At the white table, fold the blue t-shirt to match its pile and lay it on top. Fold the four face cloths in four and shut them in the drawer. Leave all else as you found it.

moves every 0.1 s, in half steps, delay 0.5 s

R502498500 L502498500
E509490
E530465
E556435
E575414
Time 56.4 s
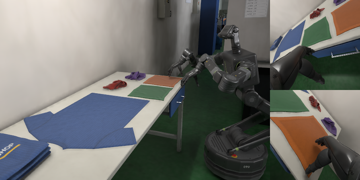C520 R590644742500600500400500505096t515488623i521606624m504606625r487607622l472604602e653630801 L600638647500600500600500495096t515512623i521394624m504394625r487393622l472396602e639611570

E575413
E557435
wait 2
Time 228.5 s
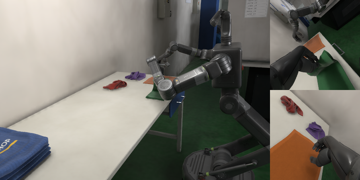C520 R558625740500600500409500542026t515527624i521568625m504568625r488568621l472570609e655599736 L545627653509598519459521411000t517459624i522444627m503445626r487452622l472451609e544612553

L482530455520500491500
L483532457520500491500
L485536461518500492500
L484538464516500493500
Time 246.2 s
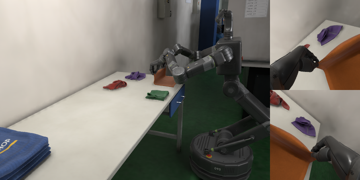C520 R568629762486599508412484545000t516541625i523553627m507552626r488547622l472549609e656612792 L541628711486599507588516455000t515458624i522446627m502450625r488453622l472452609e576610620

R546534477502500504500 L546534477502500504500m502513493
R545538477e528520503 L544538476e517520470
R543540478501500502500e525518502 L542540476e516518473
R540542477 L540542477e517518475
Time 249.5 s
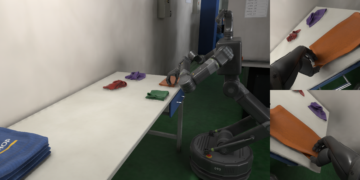C520 R602648743501600500411501545023t515528624i521566625m504565625r487566622l472568609e670625791 L576648692501600499589499455022t515472624i521434626m504435625r487434622l472432609e585622606

R508472494e484478507 L509472496
R505476498e485474511 L505476498
R504484500e489482509 L504484498
R502492499e495490504
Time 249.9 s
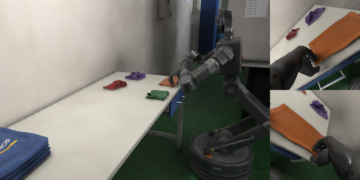C520 R607646741504600498411504545023t515528624i521566625m504565625r487566622l472568609e670624791 L581646689504600498589495455023t515472624i521435626m504435625r487434622l472432609e585621605

Re498498501
hold
hold
R501488517t500498500i500502500m500502500r500502500l500502500e511478519 L501492513500508500500t500504500i500496500m500496500r500496500l500496500
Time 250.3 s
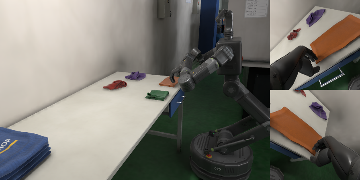C520 R608641740504600498411504545023t515528624i521566625m504565625r487566622l472568609e667621793 L582641689504600498589495455023t515472624i521435626m504435625r487434622l472432609e584620606

R502480534501498502500e526458537 L501484526501516502500
R502470558502496504500e548450546 L502476543502526504500l500497500
R502466572502494504500e560454545 L504472553502534505500
R500464577501496506500 L507472558504538505500
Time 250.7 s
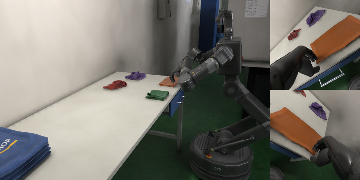C520 R609641740504600498411505545023t515528624i521566625m504565625r487566622l472568609e666620793 L583641689504600498589495455023t515472624i521435626m504435625r487434622l472432609e583620607

R498468573500496504500 L506478557503538503500
R495476566501498502500 L505486555503538501500
R493482561 L504492553503538501500
R490486555 L505498550503538501500
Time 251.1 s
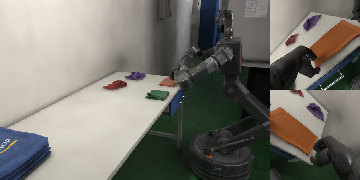C520 R608637748503600499410503544026t515526624i521567625m504567625r487568622l472569609e671613799 L582638695503600498582497443030t515476624i521431626m504431625r487430622l472428609e582618610

R489488553 L505498550500538500500
R487488548 L505500550500540500500
R486490546 L505500550502540499500
R485490544 L504500547503538501500
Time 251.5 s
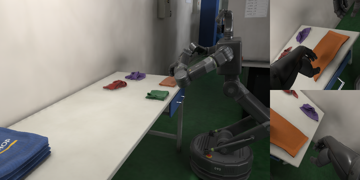C520 R607632763501600499409501541027t515526624i521567625m504567625r487568622l472569609e683606806 L583634707501600499564499423030t515476624i521431626m504431625r487430622l472428609e579616617

R485492544 L504500547503538501500
R484492542 L506500548502538499500
R484492542 L508500547500538500500
R484492542501500502500 L510502546500538500500
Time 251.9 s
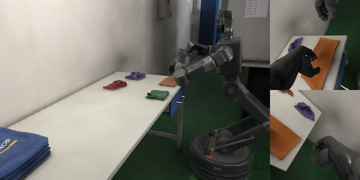C520 R605630774501600499409501541027t515526624i521567625m504567625r487568622l472569609e689602808 L584635718500600499540499408030t515476624i521431626m504431625r487430622l472428609e578615623

R483492545 L510502546502538499500
R484492547 L512502545502538499500
R483490550 L515502546503538501500
R484490551 L517506547501540502500
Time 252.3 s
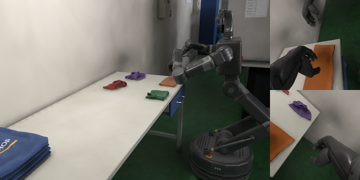C520 R601628783501600499409501542027t515526624i521567625m504567625r487568622l472569609e692600808 L585635728501600499514499401030t515476624i521431626m504431625r487430622l472428609e577614630

R484490551 L518510549500538500500
R484492556 L520522548500538500500
R483492558 L520534544502534499500
R486492546 L512542527502522499500
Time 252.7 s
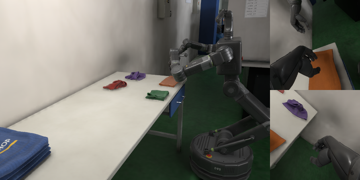C520 R598627793500600499409501541027t515526624i521567625m504567625r487568622l472569609e692599809 L587636738501600499486499401030t515476624i521431626m504431625r487430622l472428609e577612640

R492494526 L506542508
R497496508 L501528497501502502500
L500508496501500502500
hold
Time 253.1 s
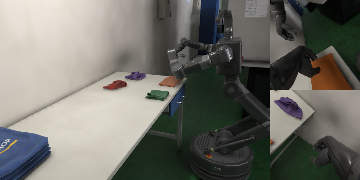C520 R594626805500600499409501541027t515526624i521567625m504567625r487568622l472569609e692598809 L591640749500600499460499408030t515476624i521431626m504431625r487430622l472428609e580611652

L501498497
hold
hold
hold
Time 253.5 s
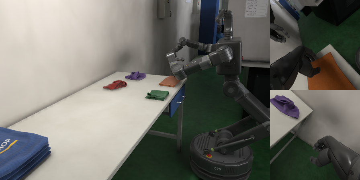C520 R592626811500600499409500541027t515526624i521567625m504567625r487568622l472569609e690598809 L592647751500600499454500411030t515476624i521431626m504431625r487430622l472428609e583614656

hold
hold
R500496496 L501496497
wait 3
L504504498500502500500
L505516502503506501500
L507522501503508501500
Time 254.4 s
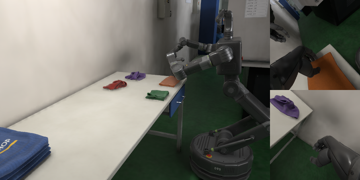C520 R592626810500600500409500542027t515526624i521567625m504567625r487568622l472569609e690598809 L592647751500600499454500411030t515476624i521431626m504431625r487430622l472428609e583614656

L504516500
L501506497
L501504497
hold
Lt500499500
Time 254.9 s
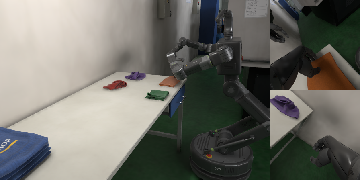C520 R592626810500600500409500542027t515526624i521567625m504567625r487568622l472569609e690598809 L592648751500600500452500412030t515476624i521431626m504431625r487430622l472428609e583615656

hold
hold
Lt501498501
hold
Lm499500500
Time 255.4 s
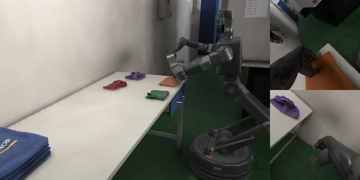C520 R592626810500600500409500541027t515526624i521567625m504567625r487568622l472569609e690598809 L593650752500600500450500413031t515477624i521431626m504431625r487430622l472428609e584616656

Lt501498500
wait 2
L498504496t500492499i500505500m501505500r500506500l500505500
L497504493
L496504491i500506500m500505500r500506500l500505500
L498504490t500495500i500506500m500505500r500506500l500505500
L498502490t500496500i500506500m500505500r500506500l500505500
L498502490t500496500i500506500m500505500r500506500l500505500
L496504491t500495500i500507500m500505500r500506500l500505500
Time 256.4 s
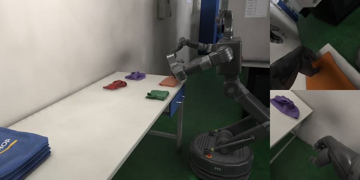C520 R592626810500600500409500541027t515526624i521567625m504567625r487568622l472569609e690598809 L593650752500600500450500413026t515474625i521433626m504433625r487433622l472431609e584615656

L495504489t500495500i500507499m500505500r500506500l500505500
L495504489t500495500i500508499m500505500r500506500l500506500
L496504486t500493500i500504499m500506500r500506499l500506500
L497506488t501498499m500507499r500506499l500506500
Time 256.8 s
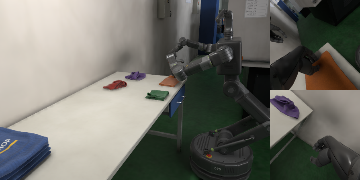C520 R592626810500600500409500542027t515526624i521567625m504567625r487568622l472569609e690598809 L592650750500600501450500413014t515468624i521439626m504439625r487440622l472437609e583616655

Lm500507499l501506500
L499506494t501486496i499509497m501505497
Lt503469489i499517494m501508496
Lt505456479i498523489m501511493
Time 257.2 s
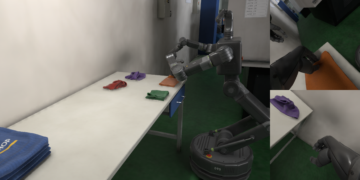C520 R592625810500600500409500542027t515526624i521567625m504567625r487568622l472569609e690598809 L591650749500600501450501413008t514466625i521443627m504443626r487447622l472444609e583616654

L500504496t506455475i497525488m501513493
hold
hold
hold
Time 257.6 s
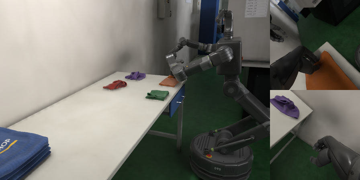C520 R592626810500600500409500542027t515526624i521567625m504567625r487568622l472569609e690598809 L591650749500600501450501413005t515465625i522445626m504445626r487452621l473450609e583616653

hold
L499490494t505456475i496526487m500515492l500501500
L498480490497498499500
L494464483
L492454477
L486448469505500498500
L482452464508498494500
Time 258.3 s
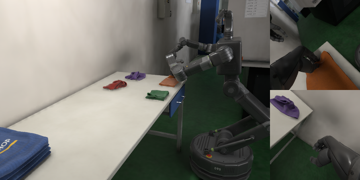C520 R592626810500600500409500541027t515526624i521567625m504567625r487568622l472569609e690598809 L591650749500600501450500413003t516462625i522445626m505444626r487452621l473450609e583616653

L482458460510498493500
L481460458510500493500
L480464456510500493500
L477464455511498495500
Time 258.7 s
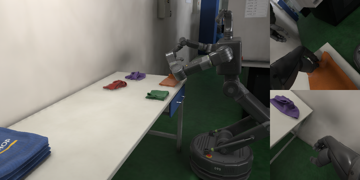C520 R592626810500600500409500542027t515526624i521567625m504567625r487568622l472569609e690598809 L590644746500600500451500413002t516462625i522445626m507445626r487452621l473451609e581613651

L477466454509498496500
L477468454509500496500
L478474451508500494500
L477482449510498493500
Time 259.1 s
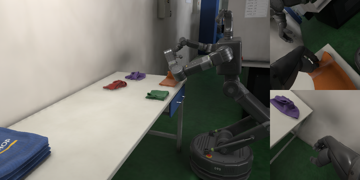C520 R592625810500600500409500541027t515526624i521567625m504567625r487568622l472569609e690598809 L586635739504600506452507413002t516462625i522444627m507444627r487452621l473451609e578613643

L476498447514498492500
L474510448520498491500
L477524449521498488500
L478530451521498488500
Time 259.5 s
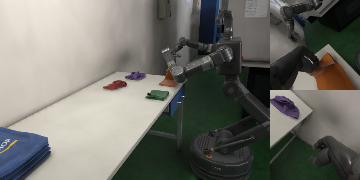C520 R592625810500600500409500541027t515526624i521567625m504567625r487568622l472569609e690598809 L581628730507599513453515413002t516461625i522444627m507444627r487452621l473451609e577613634

L478534453519500489500e529530447
L477534455520500491500e529528454
L478538457520498491500e532530459
L482542460519498489500e532532468
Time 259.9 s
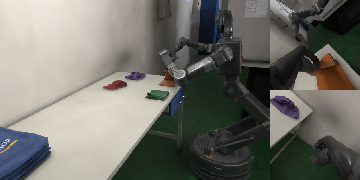C520 R592626810500600500409500542027t515526624i521567625m504567625r487568622l472569609e690598809 L576628720512596523456526414002t516461625i522444627m507444627r487452621l473451609e579617622

L483542462514498492500
L483540464509500496500
L489534470
L493526479
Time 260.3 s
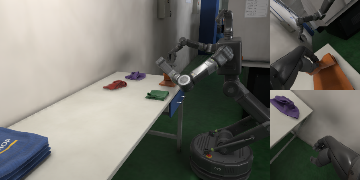C520 R592625810500600500409500542027t515526624i521567625m504567625r487568622l472569609e690598809 L572634711519591537459542419002t516460624i523444627m507443627r487452621l473451609e585624611

L497512488
hold
hold
Lr501501500
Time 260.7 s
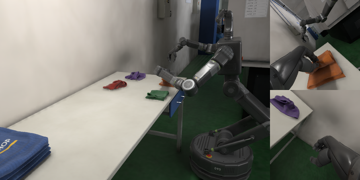C520 R592626810500600500409500542027t515526624i521567625m504567625r487568622l472569609e690598809 L568642704524585546462552423002t516460624i523444627m507443627r487452621l473451609e590629605

hold
hold
hold
L500500500
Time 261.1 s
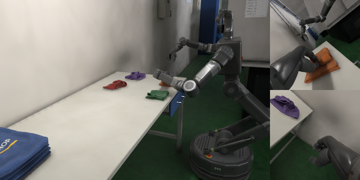C520 R592626810500600500409500542027t515526624i521567625m504567625r487568622l472569609e690598809 L567646702524585547462553424002t516460624i523444627m507443627r487452622l473451609e592630604

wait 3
L501498497496498502500t505463480i497525489m498515492r500499500l499498500
L500496496493498503500t502481491i498511494m498506495r499492501l498492501
L499496494491500504500t500504499i499494499m498494498r500487500l498481501
L499496494494500505500t500513500i500488500m498491498r500484500l500480500
L498494495494500505500t500514501i499491499m498492499r501487499l501488499
L498494495492500506500t500512500r500493500
L499494494491500504500t500504500i500500499m500498500l501500499
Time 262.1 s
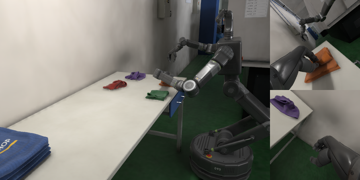C520 R592626810500600500409500541027t515526624i521567625m504567625r487568622l472569609e690598809 L567646702523586545462551423002t515460624i521443627m506443627r488451622l472451609e592630604

L500496496491500504500t501500500
L500496496493500503500t500498500m501501500
L500494496491500504500m500501500
L498496492490500507500t500499500
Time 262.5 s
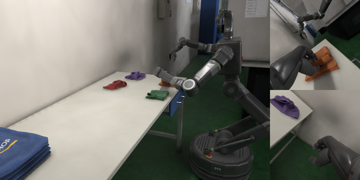C520 R592626810500600500409500541027t515526624i521567625m504567625r487568622l472569609e690598809 L566646700520589541461545420024t515472625i521433626m504434625r488434621l472431610e590628603

L496498491488500508500
L493500485482500508500
L494500481476500511500
L490498478475500513500
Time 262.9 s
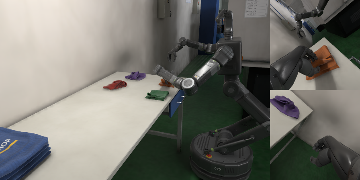C520 R592625810500600500409500542027t515526624i521567625m504567625r487568622l472569609e690598809 L566645700518592535460539417025t515473624i521434625m504433625r488433622l473431609e589626603

L491498476475500513500
L488496475478500510500
L488494473484500507500
L488492473487500506500
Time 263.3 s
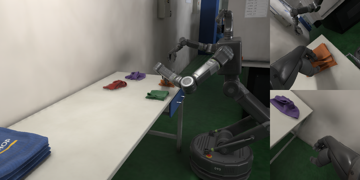C520 R592625810500600500409500542027t515526624i521567625m504567625r487568622l472569609e690598809 L564646697512596525458527414024t515473624i521434625m504434625r488433622l473431609e587623603

L490486474491500504500
L494480481
L494472487
L496468491
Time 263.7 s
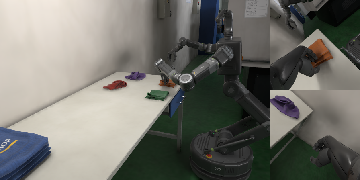C520 R592625810500600500409500542027t515526624i521567625m504567625r487568622l472569609e690598809 L562646692504600508456510411024t515473624i521434625m504434625r488433622l473431609e584618603

L498466492504500498500
L499466494
L500466496505500498500
L501472497505500498500
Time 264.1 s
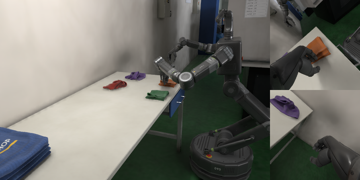C520 R592625810500600500409500541027t515526624i521567625m504567625r487568622l472569609e690598809 L559643687502600503456504410024t515473624i521434625m504434625r488433622l473431609e583615601

L501482497
L501490497502500499500
hold
L502498499
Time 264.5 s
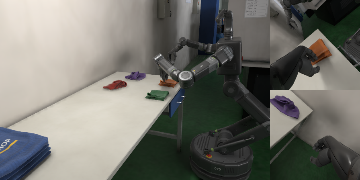C520 R592625810500600500409500542027t515526624i521567625m504567625r487568622l472569609e690598809 L559636686503600505456506410024t515473624i521434625m504434625r488433622l473431609e582613601

hold
B501500500
B509503500
B522506501
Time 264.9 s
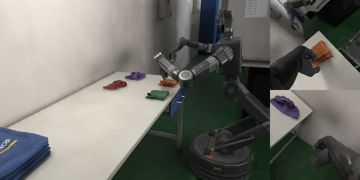C520 R592626810500600500409500542027t515526624i521567625m504567625r487568622l472569609e690598809 L559633686504600508456509411024t515473624i521434625m504434625r488433622l473431609e581612601

B535510501
B538511501
B532509500
B516504500
hold
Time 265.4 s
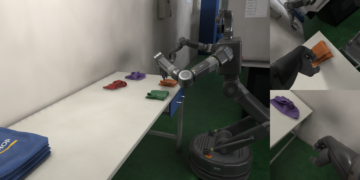C520 R591625810500600500409500542027t515526624i521567625m504567625r487568622l472569609e689598809 L558632686504600508456508411024t515473624i521434625m504434625r488433622l473431609e580612601

hold
hold
hold
hold
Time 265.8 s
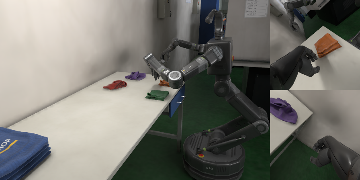C520 R573626813501600499409501541027t515526624i521567625m504567625r487568622l472569609e673598811 L540634689505600507456509410024t515473624i521434625m504434625r488433622l473431609e565612603

hold
hold
hold
hold
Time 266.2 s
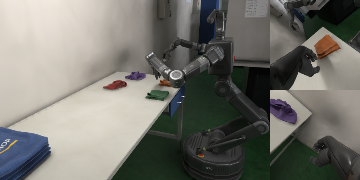C520 R577625812500600500409500541027t515526624i521567625m504567625r487568622l472569609e675598811 L544632688504600508456508411024t515473624i521434625m504434625r488433622l473431609e566612602

hold
R502498495t500495500i500505500m500505500r500505500l500506500 L493496510498492501500t500502500i500498500m500498500r500498500l500498500
R502496490t500489500i500511500m500511500r500511500l501510500 L488494523498484501500
R506494484t500486500i500514500m500514500r500512500l501512500 L481490540496474502500
